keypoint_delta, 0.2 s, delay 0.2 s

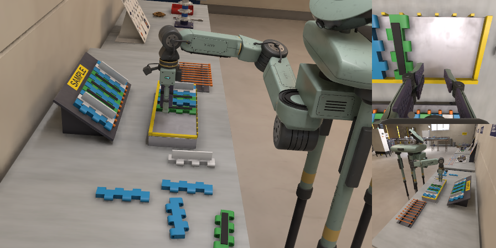R -22 666 1393, 0 100 0, 0 0 -100, 41. Base. Camera 769, 3 47 88, 100 -7 0

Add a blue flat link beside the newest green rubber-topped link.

R467506385500501498501500498 B500500500
